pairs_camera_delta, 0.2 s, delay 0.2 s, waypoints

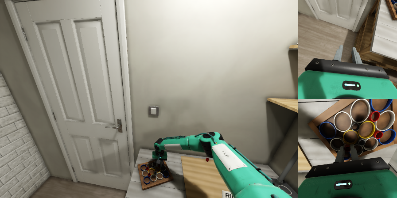R 83 531 852, 0 93 36, -100 0 1, 20. L -329 632 426, -1 44 90, 100 1 1, 30. Base. Camera 1605, 0 -94 -35

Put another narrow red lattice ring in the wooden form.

R: position x=+0 y=+0 z=+0 grip=+4 | L: position x=+0 y=-1 z=+0 | base forward=+0 left=+0 turn_left=+0.0
